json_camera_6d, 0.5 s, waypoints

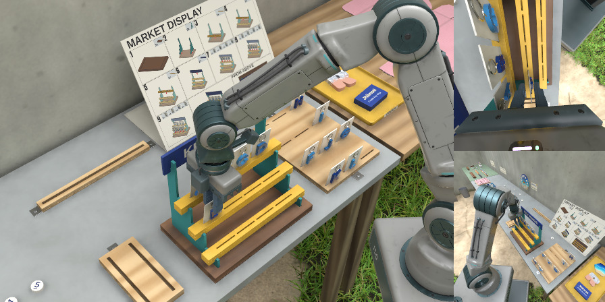R -28 105 1223, -3 67 74, 67 56 -49, 18. Base. Camera 1895, 0 -70 -71
{"arm": {"position": [-0.028, 0.105, 1.223], "rotation": [0.746, -0.476, 0.465, 0.665, 0.564, -0.489], "gripper": 0.018}, "base": [0.000, 0.000, 0.000]}

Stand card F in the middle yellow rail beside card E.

{"arm": {"position": [-0.013, 0.076, 1.200], "rotation": [0.746, -0.477, 0.465, 0.666, 0.564, -0.489], "gripper": 0.018}, "base": [0.000, 0.000, 0.000]}
